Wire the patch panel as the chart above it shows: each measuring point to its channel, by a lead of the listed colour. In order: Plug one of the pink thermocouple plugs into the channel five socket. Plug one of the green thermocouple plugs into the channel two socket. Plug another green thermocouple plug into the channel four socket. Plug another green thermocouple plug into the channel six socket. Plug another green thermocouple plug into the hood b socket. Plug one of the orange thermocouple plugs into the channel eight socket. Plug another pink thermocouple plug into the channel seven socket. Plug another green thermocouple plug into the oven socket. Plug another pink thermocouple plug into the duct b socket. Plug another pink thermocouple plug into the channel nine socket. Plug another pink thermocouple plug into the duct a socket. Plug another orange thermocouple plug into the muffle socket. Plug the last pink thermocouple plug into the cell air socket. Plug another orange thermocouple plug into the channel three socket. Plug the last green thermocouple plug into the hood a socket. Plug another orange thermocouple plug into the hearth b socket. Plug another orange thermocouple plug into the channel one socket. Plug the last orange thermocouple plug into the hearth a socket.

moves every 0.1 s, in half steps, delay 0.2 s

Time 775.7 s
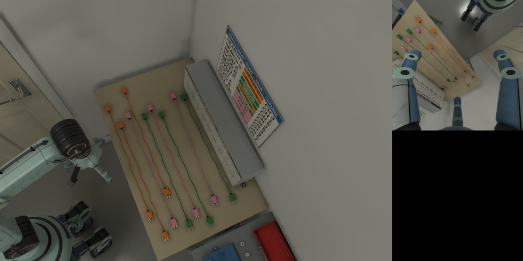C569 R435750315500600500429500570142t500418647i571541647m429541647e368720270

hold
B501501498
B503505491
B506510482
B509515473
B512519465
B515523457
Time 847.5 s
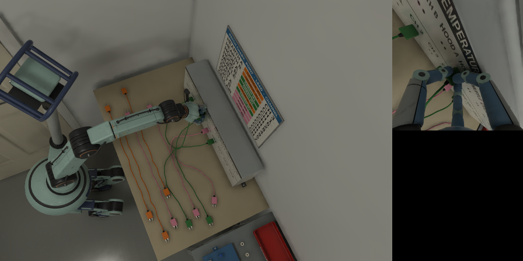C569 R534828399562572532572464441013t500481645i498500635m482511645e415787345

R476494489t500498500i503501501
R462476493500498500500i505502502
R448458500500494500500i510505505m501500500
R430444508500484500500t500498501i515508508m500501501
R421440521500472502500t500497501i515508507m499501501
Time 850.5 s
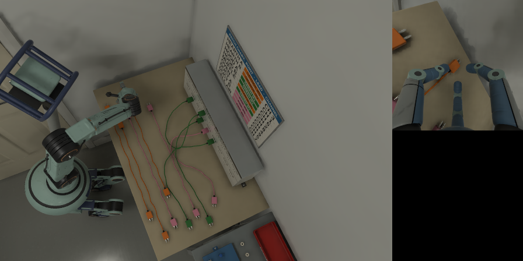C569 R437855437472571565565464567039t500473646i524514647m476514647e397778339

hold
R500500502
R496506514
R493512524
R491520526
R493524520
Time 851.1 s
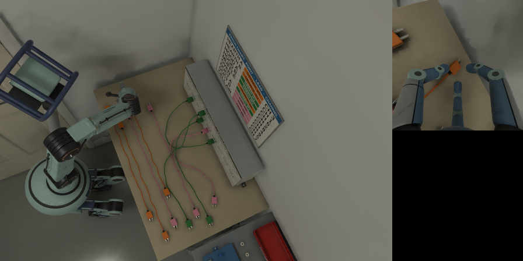C569 R436857439472571565566465567039t500473646i524514647m476514647e398779340

R494524512
R498522506
R500516502
R500512500
Rt500498501
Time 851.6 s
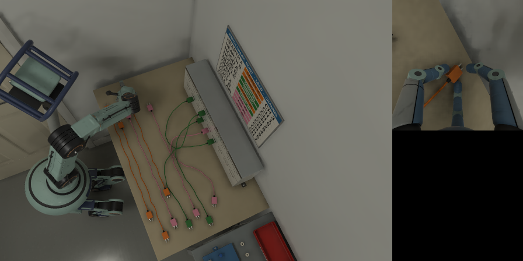C569 R435863443472571565566465567038t500474646i524514647m476514647e400780343

Rt500509501i490494500m510493500
hold
R500504502500500500500t500510501i489494500m510492500
R500496502t500500499i498499498m503494497
R500488502t500505496i493496495m511489492
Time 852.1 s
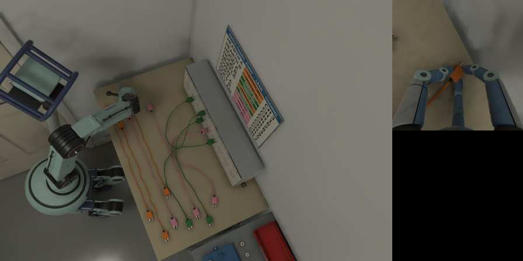C569 R435864442472571565566465567023t500482647i516509647m482514648e401780344

R500478500t500511493i489494492m516486488
R500472496t500508496i496498497m508492495
R502472496t500506497i502501500m502492497
R502472498t500506497i505503502m501491498
R502476498m501490498
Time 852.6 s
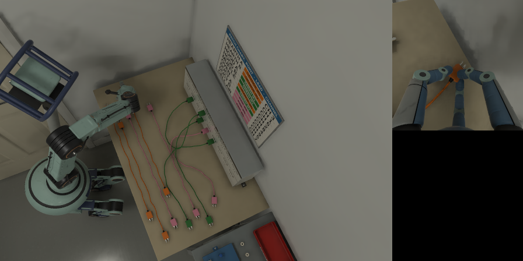C569 R435859442472571565566465567015t500480646i507504641m486514645e399779342

R502484496m503491497
R502492498
hold
hold
hold
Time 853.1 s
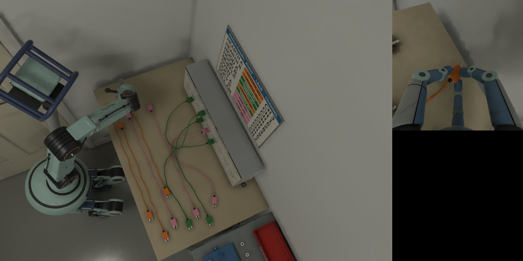C569 R435854442472571565566465567020t500480646i511506643m482512646e398779341

R507476484
R519452465500502500500
R534442443500510500500
R548444428500520500500i499499500m507491496
R557450418498528500500
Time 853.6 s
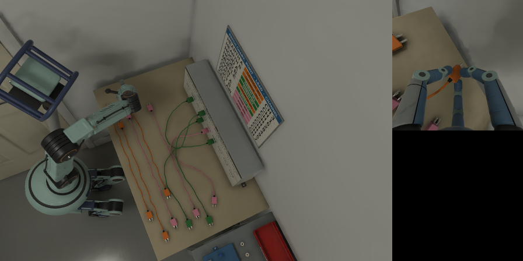C569 R438848437473571565567465566020t500480646i511507643m482512646e396778338

R563458416498530500500t500508497i497498499m509490495
R565468418500532500500t500510496i496498498m511489494
R567474420500534500500t500511495i495497497m512488493
R569478418498536500500t500513494i494497497m514487492
R573482418498538500500t500514494i494497497m515485491
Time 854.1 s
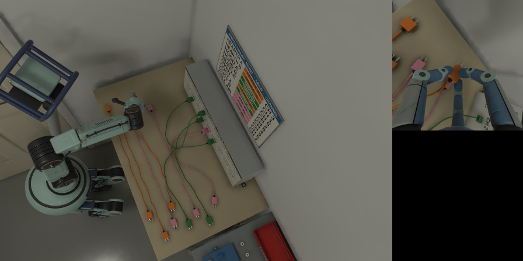C569 R454836415491570570582465545017t500481646i508505641m483512646e385775331

R577486417498540500500
R577490419498540500500i498499499m513484491
R578494423498540498500m512483491
R580498423498540498500
R582502423498540500500
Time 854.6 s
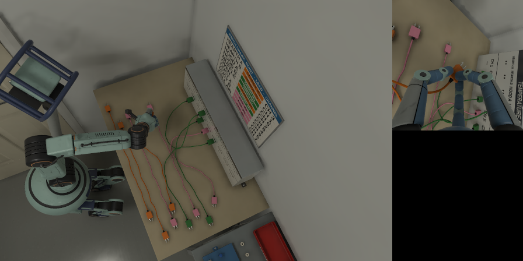C569 R475832392515571569593466515012t500482646i502502639m485513646e381775332

R582506423500540500500
R582508427500540500500
R584510429498540498500m512482491
R586514429498540498500
R586518431500540500500
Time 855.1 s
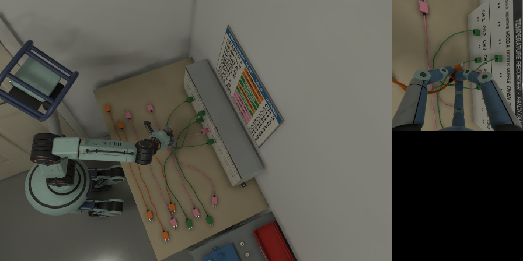C569 R497832371539571559592466481011t500482646i502502639m485513646e386775334

R588522431500538500500t500513493m511481490
R588524435498536498500
R590528439498536498500
R590530441500534500500
R592534445500530500500
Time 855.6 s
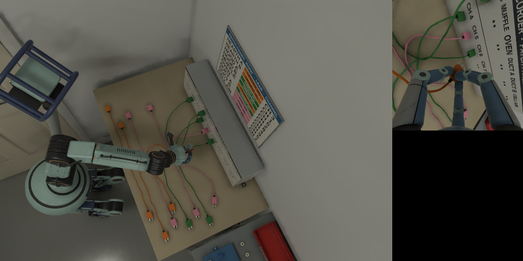C569 R520837352556572542580466451011t500481645i502501638m484512646e398779334

R594538451500528498500
R585538465500518498500
R575534478498508498500
R558524490498504498500m511481491
R540514501
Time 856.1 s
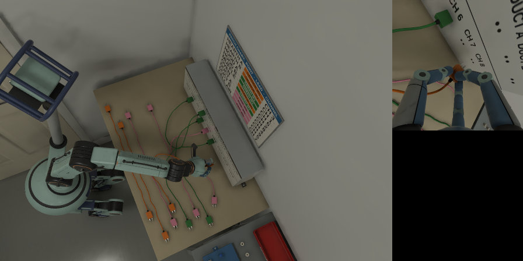C569 R544846339563572529568466435011t500481645i502501638m484512646e417787331

R520504503t501511495i503501501m508483493
Rt501507497i508504504m504488496
Rt501506498i509505505m503491498
Rm504491497
Rt501507497
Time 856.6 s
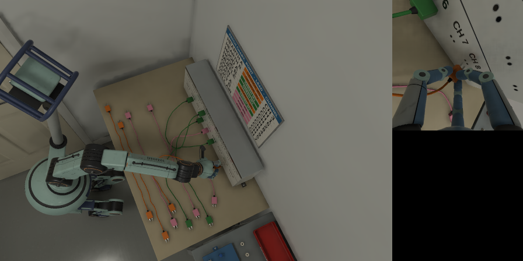C569 R552849339564572528567465434016t500480646i506504641m482511647e426793330

Rt501507497m507492496
hold
R506500502498496498500
R510498504494494496500
R512500504
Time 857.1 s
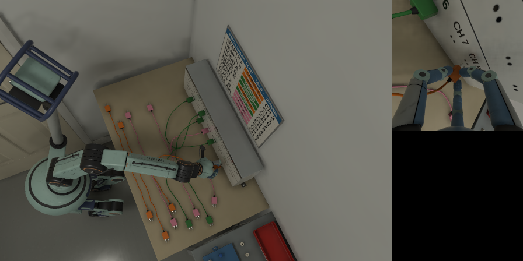C569 R552849339564571528567465435020t500480646i511506643m480511647e425793330

R510498504
R510500504m508493496
R508502504
hold
R502500500
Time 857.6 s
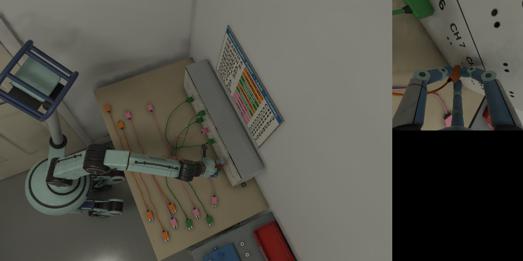C569 R555849340565571527568462437020t500480646i511506643m481511647e428795331

hold
hold
R506500502502500500500t501508497i498499499m509492495
R510502506504500500500t501512495i493496496m515489492
R514504508t501514493i490494494m517487490
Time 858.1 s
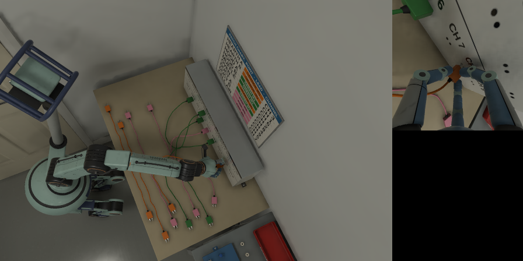C569 R555849340565571528568463437020t500480646i511506643m481511647e428795331

R518504509502502500500t501517491i489494492m520485487
R520506509t501519490i490494493m523482485
R522506509502500498500t501521488i491495493m526480482
R516504507t501523487i492495494m528478479
Rt500525485i490494492m533479474
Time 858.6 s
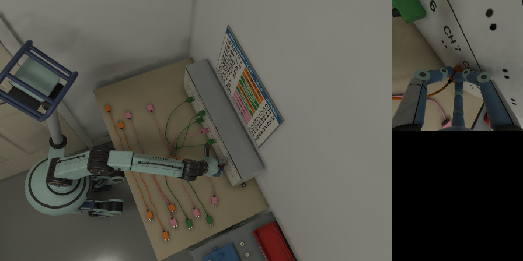C569 R558849341564571529568464436010t500482645i499499635m483512646e431797331

Ri491495493
Rm533479475
Rt500519490i493496495m526484483
R508504504t500507497i498499499m510494496
R502502500t500499500i501501500m499500500
R498500498t500497500i503502501m497501500
R494498496t500495500i505503501m496501500
R486498492t500492500i516509507m494501500
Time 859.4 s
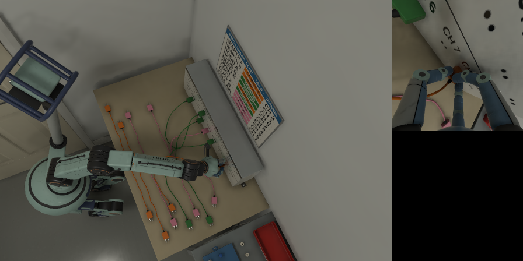C569 R558849341565570529568464436014t500480645i498499634m482513646e431797331

R478494491t500493501i519511509m494501500
R471476485500506500500t500497502i517510509m497500501
R467456477500512500500i512507506
R467444473500522502500i507504503
R473440471500532502500
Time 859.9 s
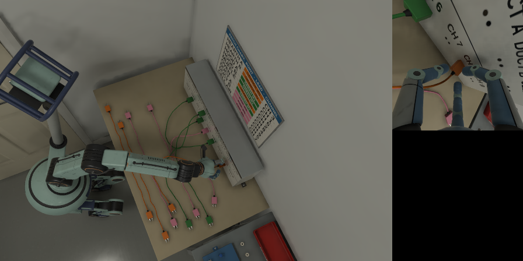C569 R552846338566570527565464434035t500472646i518510644m475514646e426793330

R477442473500538500500i502501501
R477446471500538500500
R477452467498538502500
R479458463498538502500
R477464463500538500500i501500500
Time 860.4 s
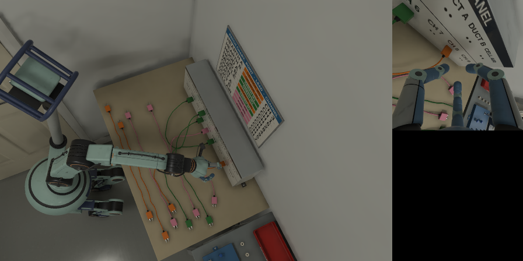C569 R545830330571570506543464417038t500473647i523513647m476514647e415786332

R477470461500538500500
R475478457500540500500
R474490453500540500500
R474502453500538500500
R476512455500538502500
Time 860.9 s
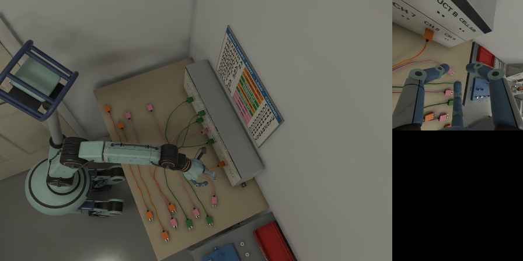C569 R539822318569570481511465407039t500473647i524513647m476514647e409783333

R477524457500540502500
R479532461500538500500
R481540465500538500500
R483544467500538500500
R485550468498540502500
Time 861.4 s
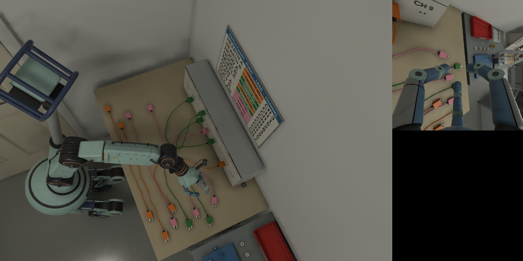C569 R532827306558571459478465409039t500473647i524513647m476514647e408783334

R487554470498540502500
R489560474500538500500
R489564476500536500500
R489564480500532500500
R491564484500526500500
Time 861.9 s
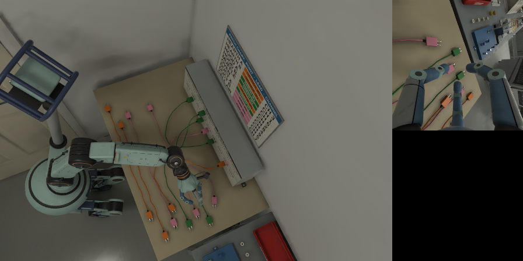C569 R527842297540571442448465422039t500473647i524513647m476514647e415786334

R494554490
R496542494500504500500
R498522496
R500508500
hold
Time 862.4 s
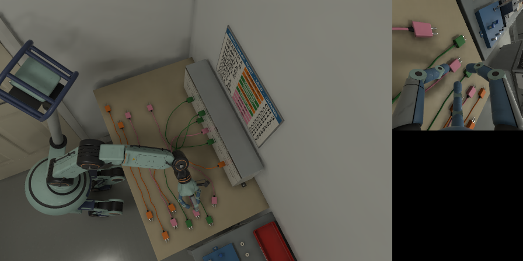C569 R525856294530571436437465431039t500473647i524513647m476514647e422790334

hold
R508504488
R515510477
R515520475
R511526482
R508524488
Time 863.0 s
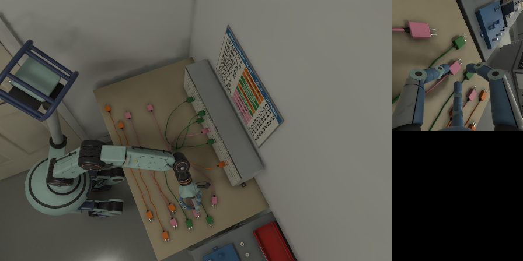C569 R527858291530571436437465431039t500473647i524513647m476514647e424791334

R504522494
R500516498
R500512500t500499500
R500512500500500502500t500498500
Rt500505500i494497500m504496500
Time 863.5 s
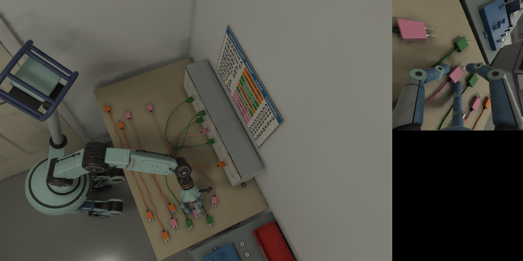C569 R529863289531571436436465431038t500474647i524513647m476514647e426793333

Rt500510501i489494500m509493500
R498508498i489494500m509493500
R500500498t500498500i497498499m500498499
R500492498t500502497i495498496m507492495
R500484500t500508494i490495492m514488490
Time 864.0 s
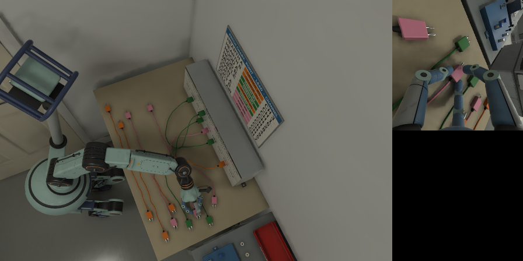C569 R529863289531571436437465431023t500482647i516509647m482514648e426794333

R498476502i492496495m511491494
R498472502t500505498i500500499m504494498
R498470502i504502502m502493498
R498474504m502492498
R498478504t500505498
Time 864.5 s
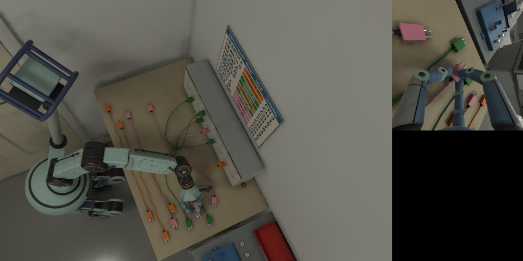C569 R528859289530571436437465431016t500481645i507504641m485513645e425793333

R500486502
hold
hold
hold
R500472506500496500500
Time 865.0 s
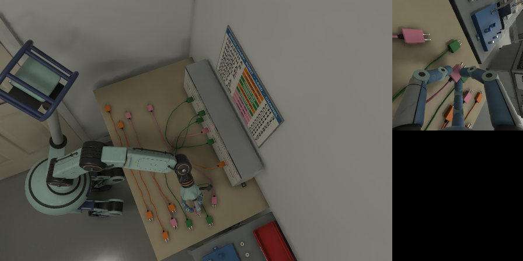C569 R528854289530571436437465431020t500480646i511506643m483512646e424792333

R500444514500490500500
R501428524500478498500
R501428530500468498500
R501432534500464500500t500506498i499499500m505492497
R503438538502462500500
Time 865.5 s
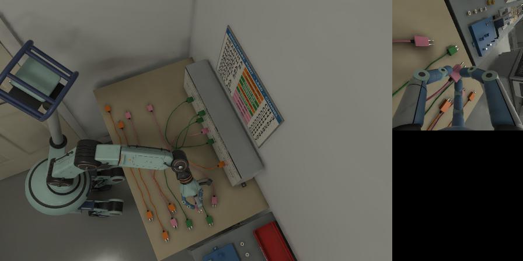C569 R529842293538571440445465424020t500480646i511506643m483512646e420789333

R505446542502462500500t500508497i497498499m506491496
R503452544502462498500t500509496i496498498m508490495
R504460548502462498500t500511495i495497497m510488494
R506466550502462500500t500509496i498499499m508489495
R508476554502462500500t500510496i498499499m510488494
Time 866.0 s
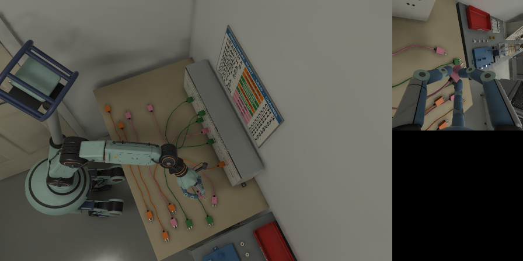C569 R530827305557571458475466409017t500481646i508504641m483512646e409783334

R508482558502462498500t500511494i497499498m512487492
R506494560502462500500t500513494i495498497m514486491
R508502560502460500500
R510512556502460500500i498499499
R510520556502462500500m512484492
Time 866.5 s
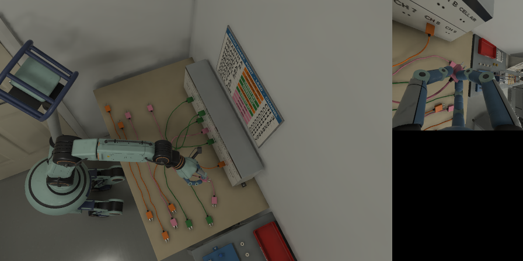C569 R533823321568571481508467406013t500481645i503502638m484513645e403780334

R510530556502462500500
R512536554502460500500
R512542550502460500500
R514548548502462500500
R516556546502462500500m511483491
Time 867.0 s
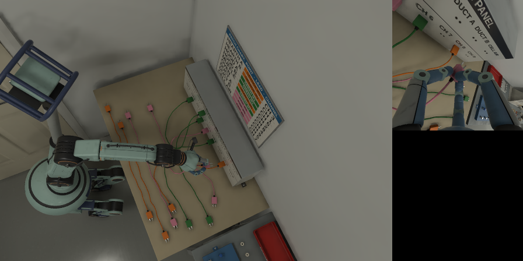C569 R536829337570571507541468415012t500481645i502502638m484513645e404781334

R519562543502462500500
R523560539502468500500
R525554535502478500500
R525538527t501510496i503501502m507484494
R523522517t501507497i508504505m501488497
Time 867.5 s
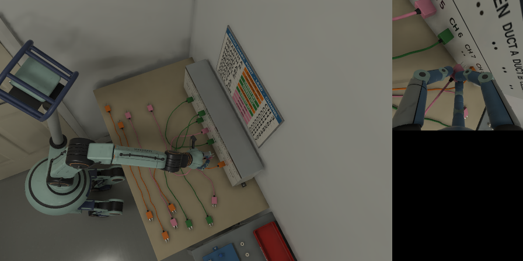C569 R541845349565571529565469431012t500481645i502502638m484513645e414785334

R514508510500498500500t501505498i509505505m500490498
Rt501505498m502491498
Rt501505498m505493497
R498500500m507494497
hold
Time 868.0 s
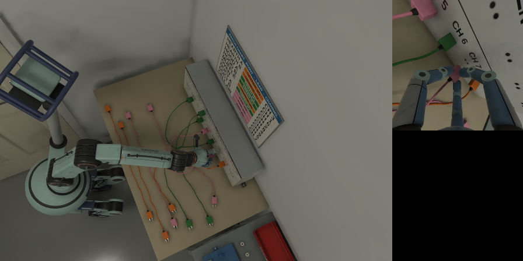C569 R545849352563571531568469433020t500481646i510506643m479511647e420789334

R502498504490496498500
R506496506482490495500
R506496506486492496500
R506498502
R508500504498500500500
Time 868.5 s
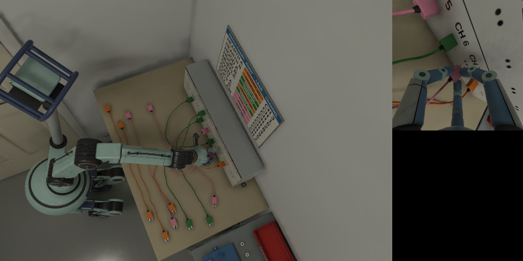C569 R546849353564572528570462439021t500481646i511507643m480511647e420789334

R510502506t500504498m508494496
R510502506
R510500504
hold
Rt500506498i499499500
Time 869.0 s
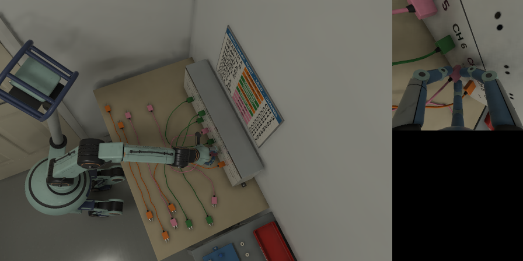C569 R548849354563572527570462440020t500480645i511507643m481512646e422790335

Rt500507497i497498498m509492495
Rt500509496i495497497m511491494
Rt500512494i492495495m516489491
R506502502504502500500t500520489i484491489m526483483
R510504504506504500500t500525485i481489484m532479476
R514506508506504500500i486492488m531477476
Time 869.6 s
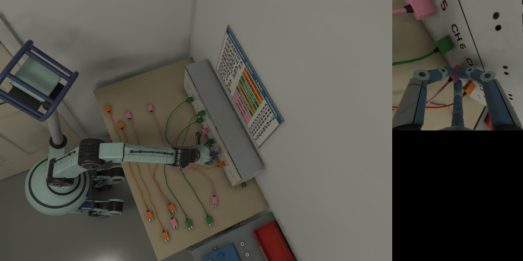C569 R548849354563572527570462440016t500481645i507504640m482512646e422791335

R518508511506504498500t500525486i490494493m531476475
R520506511i494497498
R520506511t500525485i496498500m531476475
R516506507
R516506507502500500500t500525485i494497496m533479475
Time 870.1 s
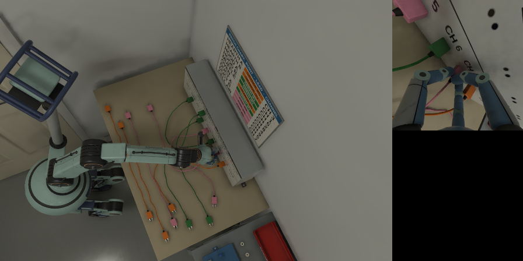C569 R551849355565571529568464436013t500483644i496497632m483513645e425792335

hold
hold
R508506504t500519490i496498498m526483483
R502502502t500507497i499499500m509493496
R498502500t500499500i501500500m499500500
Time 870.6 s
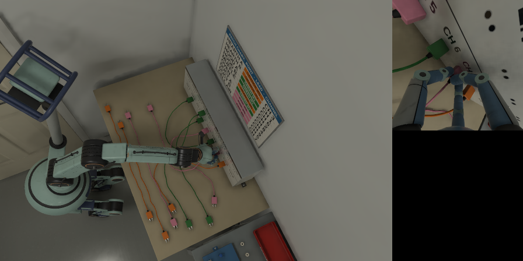C569 R551849355564571529568465435014t500483644i495497631m483513645e425793335

R494500498t500497500i503501500m497501500
R486500494t500495500i504502501m496501500
R480494489t500491501i518510509m493501500
R473474479500504500500i521513512m493500501
R473454471500512500500t500496501i520512511m497499501
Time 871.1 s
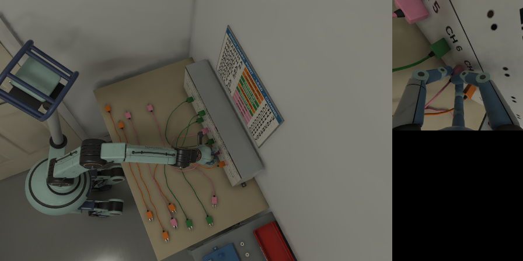C569 R550849355565571529568464436017t500479645i497498632m480515646e423791335

R477442463500522500500t500499501i513508507
R485440458500532500500i508505504
R489442456500538502500
R493446456498538502500i503502501
R496454454498538500500
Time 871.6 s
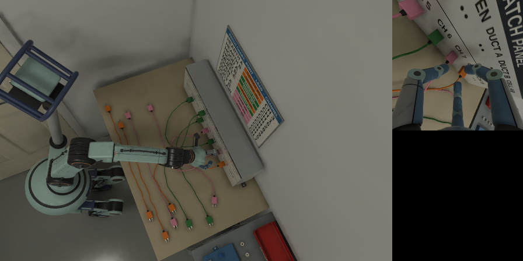C569 R544837346569570519557465426037t500472646i521512646m475514647e414785334

R496460452500538500500
R496466450500538500500
R498472446500540500500
R500482446500540500500
R500488446498540500500
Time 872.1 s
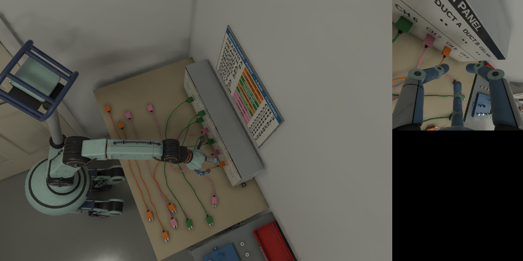C569 R542825333571571494528465411039t500472646i524514647m476514647e411784335

R500494446498538500500
R500502444500538500500
R500510444500538500500
R500516446500538500500
R502524448498538500500
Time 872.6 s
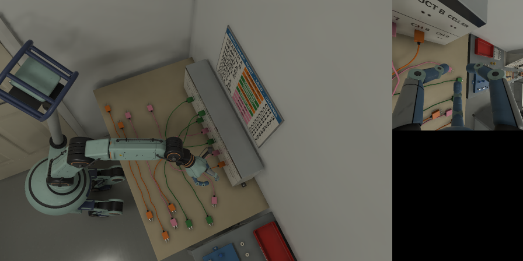C569 R541822317564571470495465406039t500472646i524514647m476514647e415786335

R502528450498538500500
R502536452500538500500
R500542454500540500500
R503546458498538500500
R503552460498538500500
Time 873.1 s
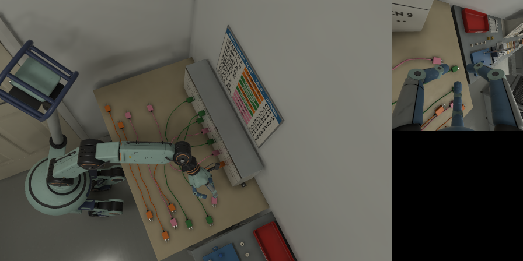C569 R541829302549571450462465414039t500472646i524514647m476514647e423791334

R501558460500538500500
R501564464500536500500
R503568468500532500500
R503564474500522500500
R499554482500512502500
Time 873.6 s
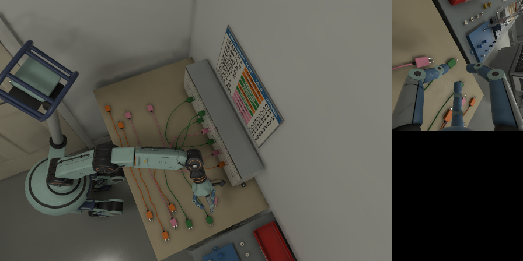C569 R541844291529571436435465433039t500472646i524514647m476514647e436802333

R500542490
R500522496
R500508500
hold
hold
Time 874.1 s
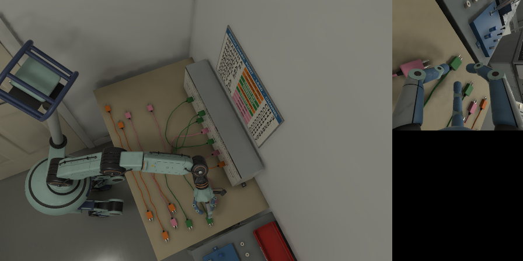C569 R541857286521571433428465440039t500472646i524514647m476514647e441807332

R508504486
R513510472
R515520469
R511524476
R508526486
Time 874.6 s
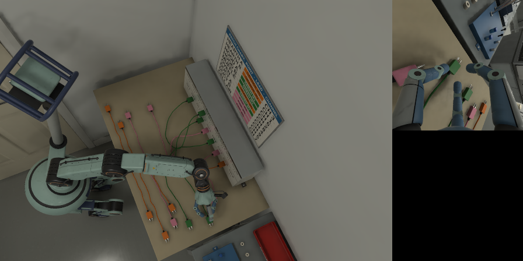C569 R543858283521571433428465440039t500472646i524514647m476514647e442809331

R504524492
R502518496
R500512498
R500512500t500498501
Rt500504501i495497500m505496500
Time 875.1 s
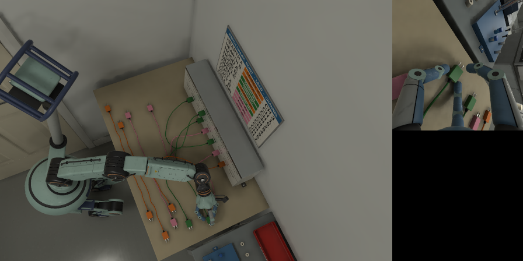C569 R544863280522571433428465440038t500474646i524514647m476514647e444812329

Rt500510501i489494500m510493500
Rt500510501i489494500
R500500498t500501500i496498499m500498499
R500494498t500502497i496497496m507492495
R500484498t500508494i490494492m515488490
